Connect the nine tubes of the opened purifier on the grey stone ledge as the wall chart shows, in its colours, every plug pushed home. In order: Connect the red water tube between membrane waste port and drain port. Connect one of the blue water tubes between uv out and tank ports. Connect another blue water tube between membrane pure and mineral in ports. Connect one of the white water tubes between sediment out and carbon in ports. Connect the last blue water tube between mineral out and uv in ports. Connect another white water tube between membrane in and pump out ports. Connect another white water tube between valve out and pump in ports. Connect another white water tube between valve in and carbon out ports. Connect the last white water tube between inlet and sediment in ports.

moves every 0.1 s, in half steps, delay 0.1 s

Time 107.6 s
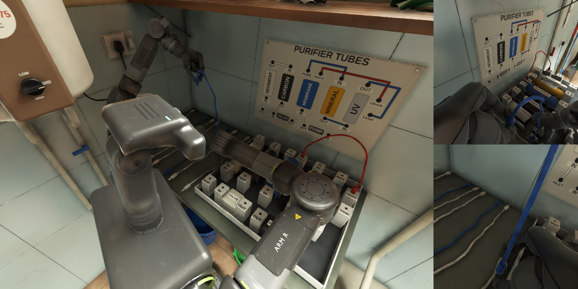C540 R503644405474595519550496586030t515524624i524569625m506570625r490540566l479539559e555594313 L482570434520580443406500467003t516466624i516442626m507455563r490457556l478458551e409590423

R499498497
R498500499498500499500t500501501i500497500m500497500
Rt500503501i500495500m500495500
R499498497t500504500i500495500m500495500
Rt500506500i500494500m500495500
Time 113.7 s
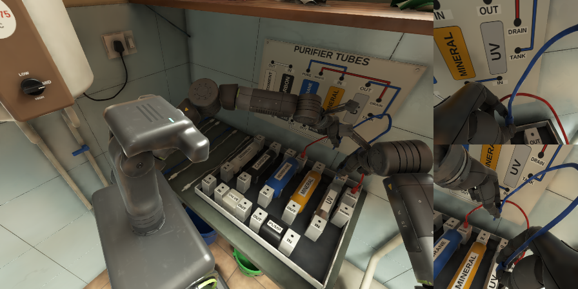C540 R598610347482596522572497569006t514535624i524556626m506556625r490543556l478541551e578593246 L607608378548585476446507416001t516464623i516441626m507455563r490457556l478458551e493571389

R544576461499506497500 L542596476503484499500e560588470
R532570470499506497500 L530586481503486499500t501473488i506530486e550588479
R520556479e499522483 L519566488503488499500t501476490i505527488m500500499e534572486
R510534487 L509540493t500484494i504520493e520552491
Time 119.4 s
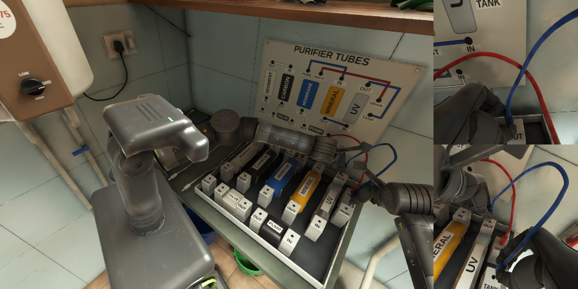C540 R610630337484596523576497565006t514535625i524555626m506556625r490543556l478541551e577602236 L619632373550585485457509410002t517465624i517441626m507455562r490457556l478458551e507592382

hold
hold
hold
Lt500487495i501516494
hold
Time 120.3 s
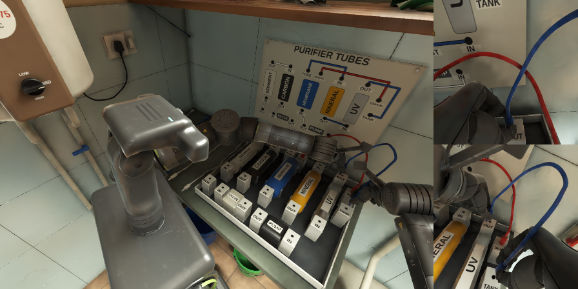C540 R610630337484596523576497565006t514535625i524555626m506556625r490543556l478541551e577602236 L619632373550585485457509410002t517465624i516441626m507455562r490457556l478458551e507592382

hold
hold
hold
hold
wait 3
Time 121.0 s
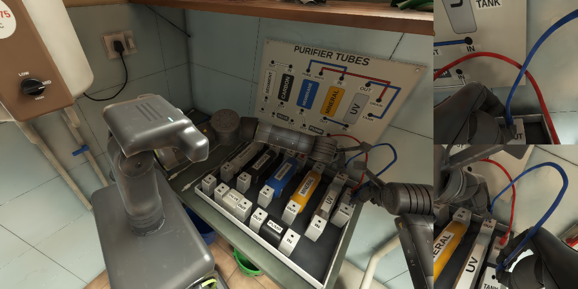C540 R610630337484596523576497565006t514535625i524555626m506556625r490543556l478541551e577602236 L619632373550585485457509410002t517465624i516441626m507455562r490457556l478458551e507592382

hold
hold
hold
hold
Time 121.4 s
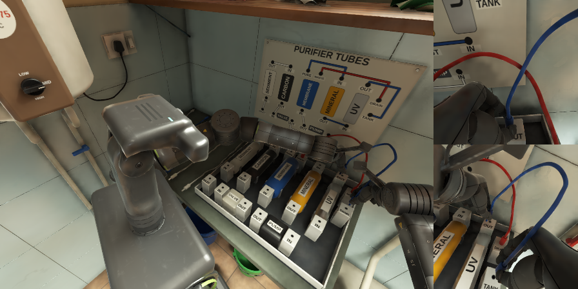C540 R610630337484596523576497565006t514535625i524555626m506556625r490543556l478541551e577602236 L619632373550585485457509410002t517465624i516441626m507455562r490457556l478458551e507592382

hold
Lt499486496i503515495
hold
hold
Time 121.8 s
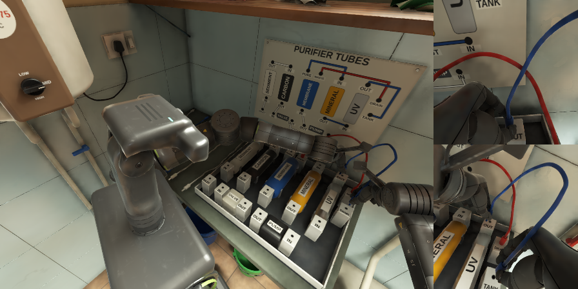C540 R610630337484596523576497565006t514535625i524555626m506556625r490543556l478541551e577602236 L619632373550585485457509410002t516465624i516441626m507455562r490457556l478458551e507592382

hold
hold
hold
hold
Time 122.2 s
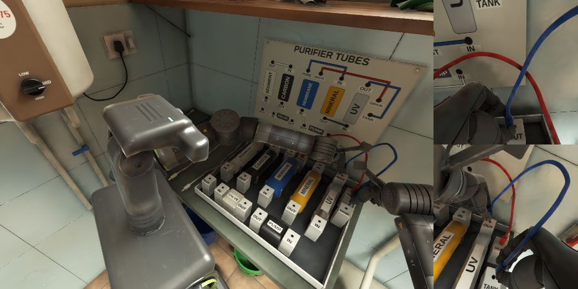C540 R610630337484596523576497565006t514535625i524555626m506556625r490543556l478541551e577602236 L619632373550585485457509410002t515465624i517441626m507455562r490457556l478458551e507592382

hold
hold
Lt502486495
hold
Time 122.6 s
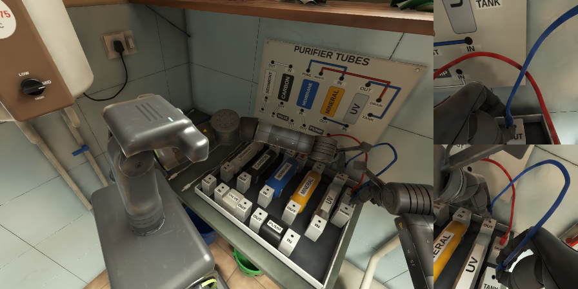C540 R610630337484596523576497565006t514535625i524555626m506556625r490543556l478541551e577602236 L619632373550585485457509410002t515465624i517441626m507455562r490457556l478458551e507592382

hold
hold
hold
hold
hold
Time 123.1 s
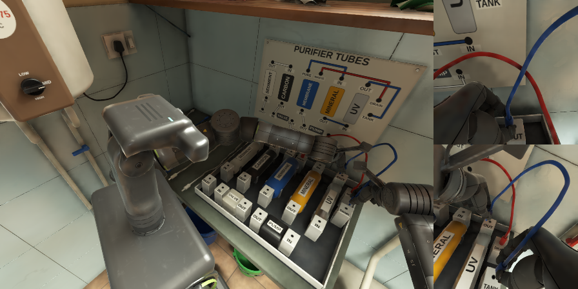C540 R610630337484596523576497565006t514535625i524555626m506556625r490543556l478541551e577602236 L619632373550585485457509410002t515465624i517441626m507455562r490457556l478458551e507592382

hold
Lt503487495
hold
hold
hold
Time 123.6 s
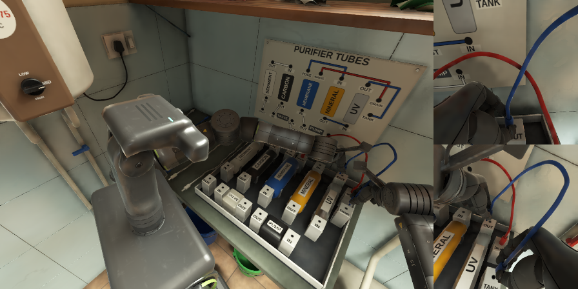C540 R610630337484596523576497565006t514535625i524555626m506556625r490543556l478541551e577602236 L619632373550585485457509410002t516465623i517441626m507455562r490457556l478458551e507592382

hold
hold
hold
hold
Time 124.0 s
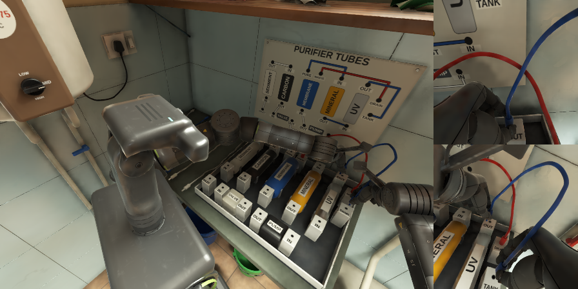C540 R610630337484596523576497565006t514535625i524555626m506556625r490543556l478541551e577602236 L619632373550585485457509410002t516465623i517441626m507455562r490457556l478458551e507592382

hold
hold
hold
Rt504519493i497487494
hold
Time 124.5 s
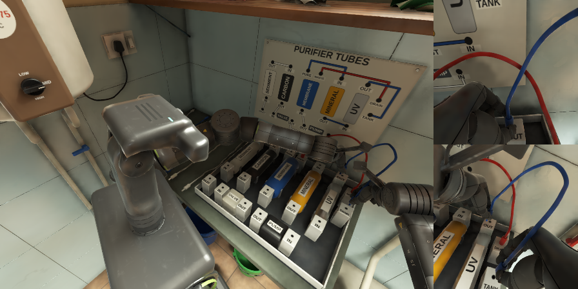C540 R610630337484596523576497565006t514535625i524555626m506556625r490543556l478541551e577602236 L619632373550585485457509410002t516465623i517441626m507455562r490457556l478458551e507592382

hold
hold
hold
hold
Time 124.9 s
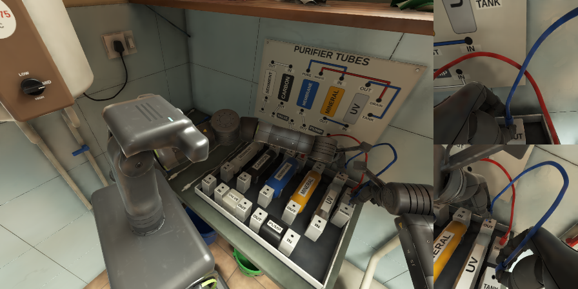C540 R610630337484596523576497565006t515535625i525555625m506556625r490543556l478541551e577602236 L619632373550585485457509410002t516465623i517441626m507455562r490457556l478458551e507592382

hold
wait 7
L497498501
R495504501499500497500 L505500503495500497500
R492512502498500496500 L512504507491500495500
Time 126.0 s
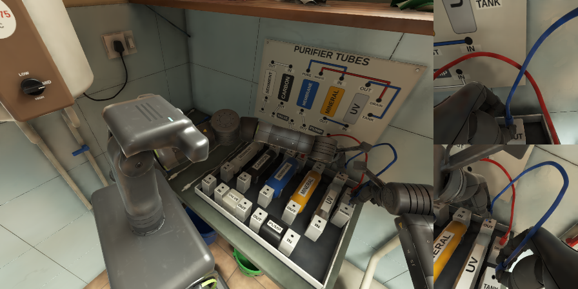C540 R610630337484596523576497565006t515535625i525555625m506556625r490543556l478541551e577602236 L619632373550585485457509410002t516465623i517441626m507455562r490457556l478458551e508592382

R492518502 L515508509490500494500e508528498
R492516502497500498500 L512510507491500495500e510532499
R495514501 L507512504e507532500
R496512500 L501508503e504524500
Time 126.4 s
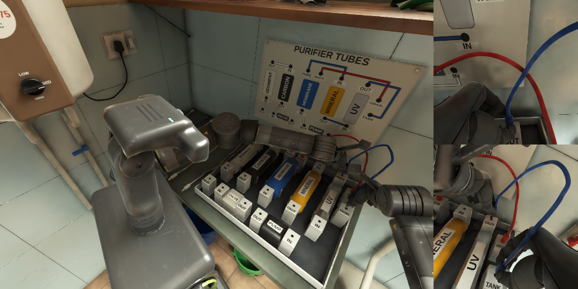C540 R609633338486597521576497565006t515535625i525555625m506556625r490543556l478541551e578603236 L622634374552583480457505410002t516465623i517441626m507455562r490457556l478458551e509596382

R496512500 L497510501e505520499
R496512500 L496512500e504522500
R497512501 L496514500
R497510501 L497510501t503487496i502516494
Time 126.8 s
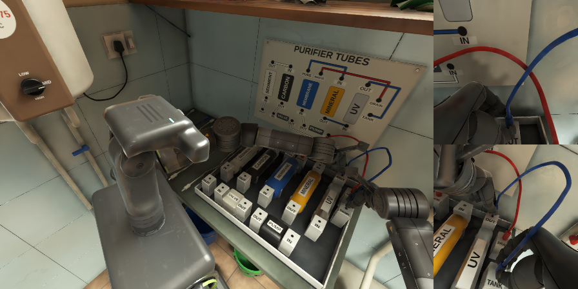C540 R609635337486597521576497565006t515535625i525555625m506556625r490543556l478541551e578604236 L622636374553582479457505410002t516465623i517441626m507455562r490457556l478458551e509600383

Lt503484495i502520493m500500501
L498506499t503481493i503523491
Lt502478491i504525489
Lt502475489i505528487
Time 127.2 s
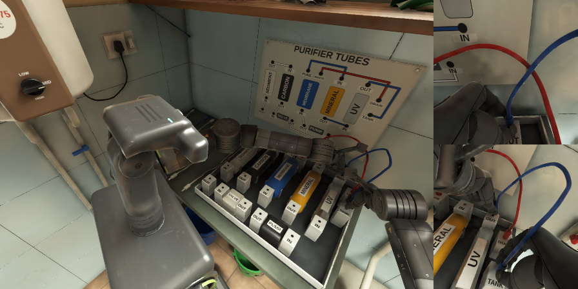C540 R609636337486597521576497565006t515535624i525555625m506556625r490543556l478541551e578605236 L622637374553582480457505410002t518465624i516441626m507455563r490457556l478458551e509601383

Lt502473488i506530486
Lt502472487i506531485
R496504502 Li506531484
hold
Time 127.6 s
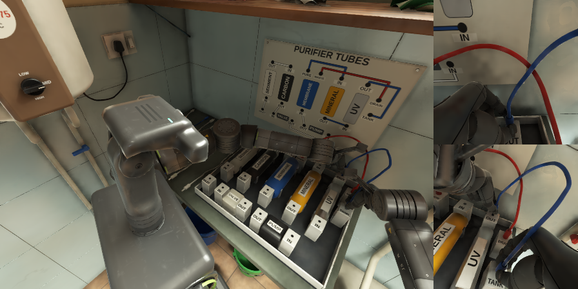C540 R609637337486597521576497565006t515535624i525555625m506556625r490543556l478541551e578605236 L622637374553582480457505410001t518464623i516441626m507455563r490457556l478458551e509601383

hold
hold
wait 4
Lt500472487
hold
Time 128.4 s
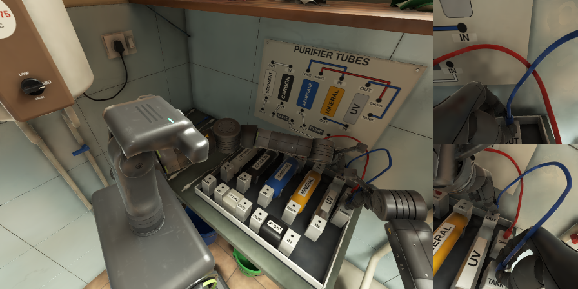C540 R609637337486597521576497565006t515535624i525555625m506556625r490543556l478541551e578605236 L622637374553582480457505410001t518464623i516442626m507455563r490457556l478458551e509601383

hold
hold
hold
hold
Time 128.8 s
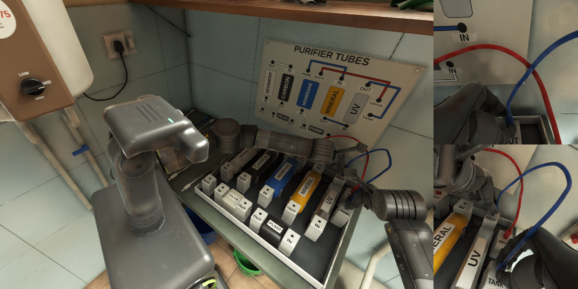C540 R609637337486597521576497565006t515535624i525555625m506556625r490543556l478541551e578605236 L622637374553582480457505410001t517464623i516442626m507455563r490457556l478458551e509601383

hold
R497504501t504526490i495483493m500489495 L497508498
R497510501t504527489m500488494 L495512497t501473488i506531485
R497516501t504528488i496482492 L494516499e501520503
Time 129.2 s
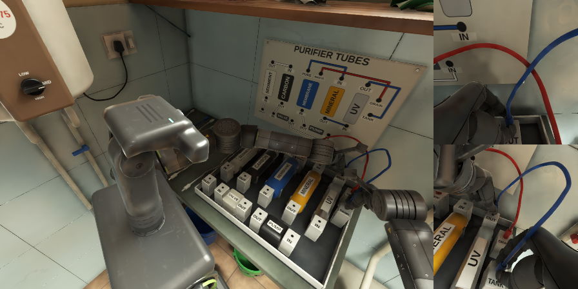C540 R609637337486597521576497565006t515535624i524555626m506556625r490543556l478541551e578605236 L622638374553582479457505410001t517464623i516442626m507455563r490457556l478458551e509601383

R495520501 L496520500t500474488i506530485e502524501
R495524501 L496524500e502524501
R496528502 L497528498e503524499
R497532501 L496532500
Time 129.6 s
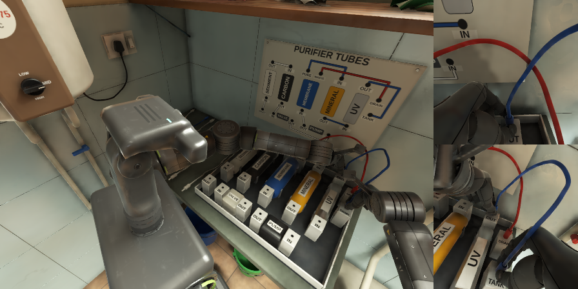C540 R609638338487597522576495565006t515535624i522556626m507556625r490543556l478541551e578605236 L622639374554582480457506410001t518464623i516441626m507455563r490457556l478458551e509604384

R497532501 L497534501t501475489
L497532501
Rt503529487i499485493m498487493
hold
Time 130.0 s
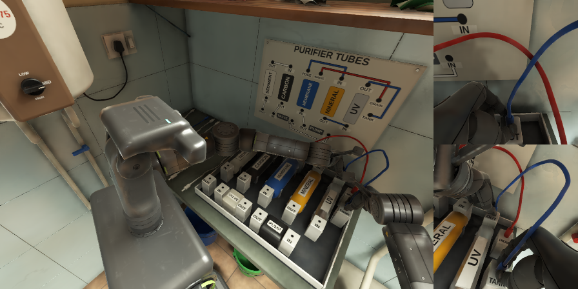C540 R609639338487597523576495565006t515535624i522556626m507557625r490543556l478541551e578606235 L622640374555581480457506410001t519464623i516442626m507455563r490457556l478458551e509606384

hold
R496526502
R498520503 L498520499
R498512503 L498510499
R498504503 L498504499
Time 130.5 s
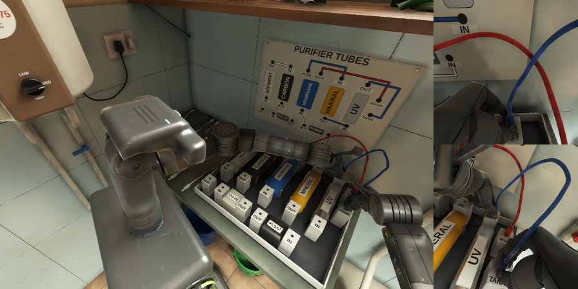C540 R609639337487597522576495565004t515537624i526555625m507557625r490543556l478541551e578606235 L622640374555581480457506410001t519464623i516441626m507455563r490457556l478458551e509606384

R498498503 L498498499
R498496503t501514495i497493498m499493497 L497496501t500487495i502516494
Rt501500500i500499500m500500499 Lt501500500i501500500
R496496502t500499500i500501500m500501500 L496498500t501500500i500499500
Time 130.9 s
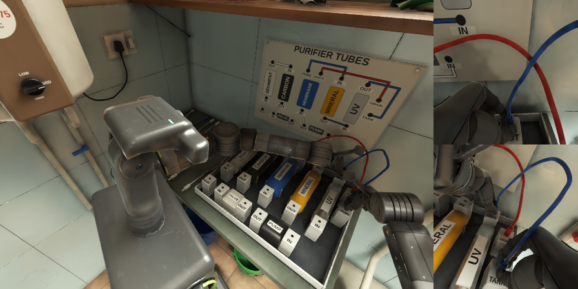C540 R609639337486597521576497565005t515536624i525555626m506557625r490543556l478541551e578606236 L622640374553582479457505410002t518465624i516442626m507455563r490457556l478458551e509605384

Rt500499499i500501499m501503500 Lt501500500i500498500
Rt500499499i500502499m500503500 Lt501501500i500498500
Rt501499500i500503500m500503500 Lt501502500i500498500
Rt501492500i500510500m500508500r500500503l500499501 Lt499508500i500492499m500502503r500502504l500501503
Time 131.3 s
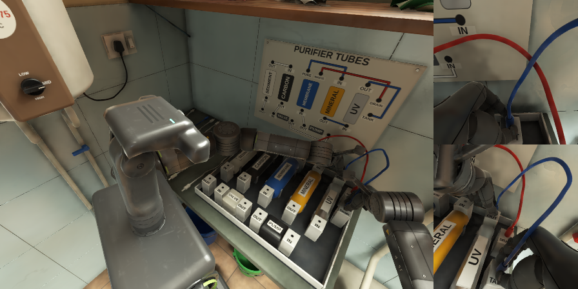C540 R609639338486597521576497565010t515533624i525557625m507560625r490543556l478541551e578606236 L622640374553582479457505410005t519467624i516439626m507455563r490457556l478458551e509605384

Rt500490500i499512500m500509500r500499504l501498505 Lt497507500i499494499m500502505r500501504
Rt500493500r500498507l500499504 Lt497504500i499496499m500501507r500502507l501502506
Ri499504500l500499503 Lm500500506l500501504
Rt500500501r500500504l500500502 Lt499499500m500500503r500500503l500500503
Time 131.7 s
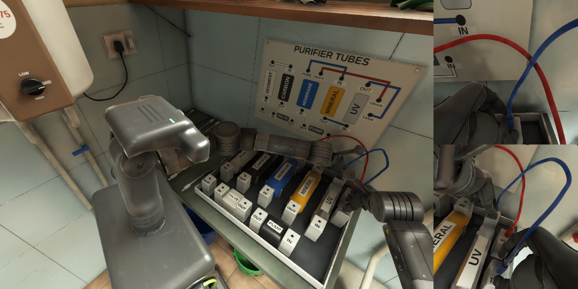C540 R609639338486597521576497565029t515525624i525568625m506568625r490541560l478540555e578606236 L622640374553582479457505410014t517474624i515433625m507457568r490459560l478460554e509605384

Rr500500502 Lt499500500m500500502r500500502l500500502
R499494497r500500502l501500502 L492492502i500501500m500500502r500500502
R503486495 L485482505
R510476487r500500502l500500502 L475468511m499500502r500500502l501500501
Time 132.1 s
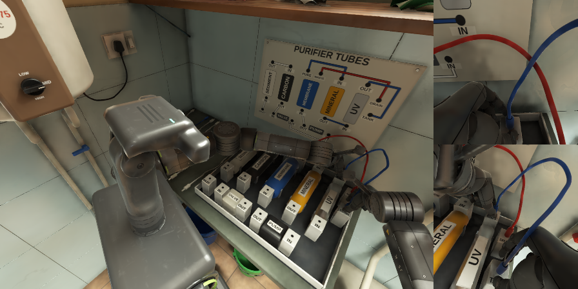C540 R609638337486597521576497565030t515524625i524569625m506569625r490541564l478540557e578606236 L622640374553582479457505410013t516473624i515433625m507457572r490459564l478460558e509605384

R518470478l500500502 L464456518m499499502r500501501
R520464470 L455446520502502501500
R521458468 L452436522504506500500l500500501
R512448472500498500500 L453430521511512502500e465456539
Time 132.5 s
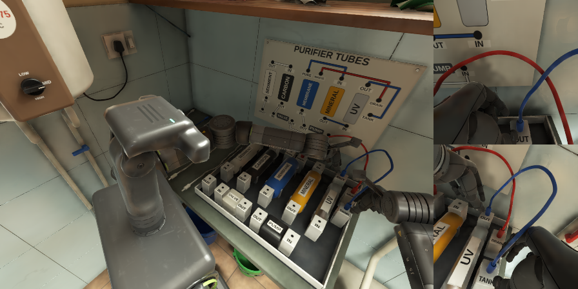C540 R612634334486597521576497565030t515524625i524569625m506569625r490541566l478539559e577604234 L616633377553582480457505410014t515473624i515433625m506457574r490460566l479460559e505601391

R502438478 L455426520519518504500
R483428485502496501500 L460424516525524505500
R468426495 L462426517528528508500
R454424503502496501500 L459430522529530506500
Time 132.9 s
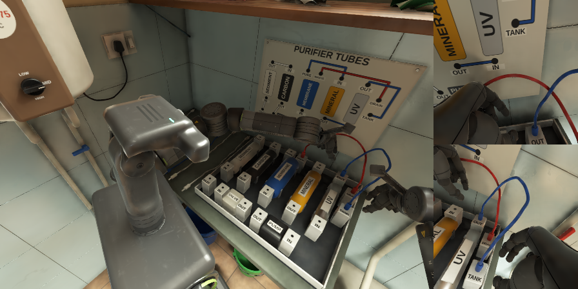C540 R613623329485597521575497566030t515524625i524569625m506569625r490541566l479539559e576601232 L608619380549585483448514416014t515473624i515433625m506456574r490460566l479461560e498593398

R443428513 L451436531531532507500
R433438518501496503500e497468512 L440448541531532507500e443472545
R427446524e498466515 L431458552531530507500e433476551
R423454528501496503500e499468518 L422468560529530506500e421486558
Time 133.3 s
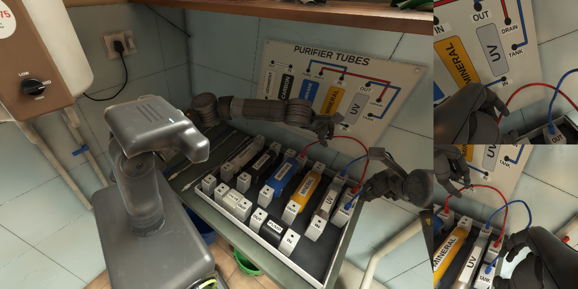C540 R604610331484596522574497567030t515524625i524569625m506569625r490541566l479539559e576596233 L600608386543590491432526432014t515473624i515433625m506456574r490460566l479461560e490586405

R420462532501496503500 L420478564529532506500e416496559
R419470533501496503500 L418490567529532506500e412504557
R417474534501496503500 L418500570531530507500
R417478537 L417506572531530507500
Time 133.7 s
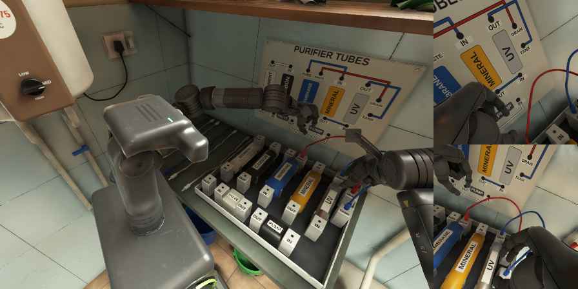C540 R589603336482596522572498569030t515524625i524569625m506569625r490541566l479539559e575590237 L585603398539592501419535453014t515473624i515433625m506456574r490460566l479461560e474585416

R415484538501496503500 L416512574531530507500
R415490540 L415518575531532507500
R415494540501496503500 L415524575531532507500e406528532
R417498541501496503500 L417528576529532506500e406526525
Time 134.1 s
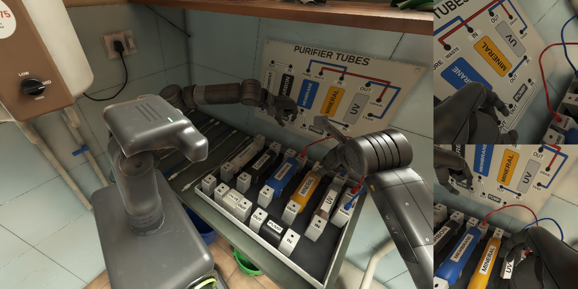C540 R574600343480596522571498571030t515524625i524569625m506569625r490541566l479539559e575586243 L569606412536592513410538478014t515473624i515433625m506456574r490460566l479461560e456589424

R415502540501496503500 L416532578531530507500
R418504540502496501500 L419534577531530507500
R418508540503496502500e494478545 L419538577532530505500
R420512541 L421542578532532505500
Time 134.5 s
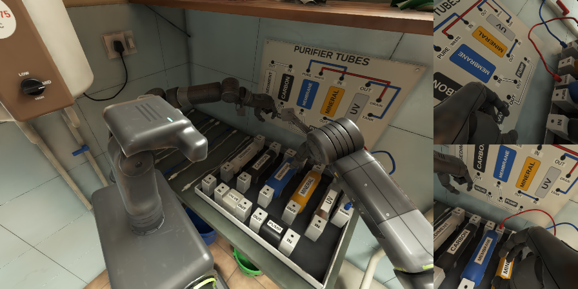C540 R556600352479595522569499572030t515524625i524569625m506569625r490541566l479539559e575581254 L552613430537589526407536508014t515473624i515433625m506456574r490460566l479461560e434597429

R420516541501496503500 L422546579531532507500
R421520539501496503500 L424548580531532507500
R424524538 L423552582531530507500
R426530537502498504500 L426556581532530505500
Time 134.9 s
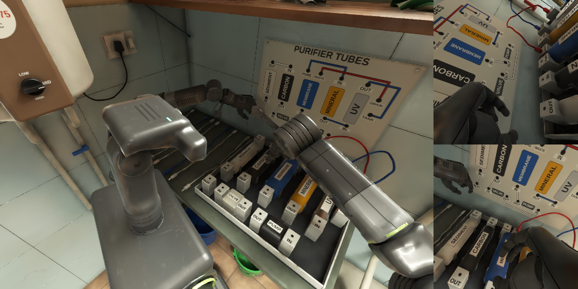C540 R543603360477595522567499574030t515524625i524569625m506569625r490541566l479539559e573578262 L539621444539585534409530530014t515473624i515433625m506456574r490460566l479461560e424603429

R426534537502496504500 L427560582534530506500
R431540538 L435564582533532508500
R436546536502496501500 L440570581533532508500e481520496
R443552533502496501500 L448572579531530507500e488514497
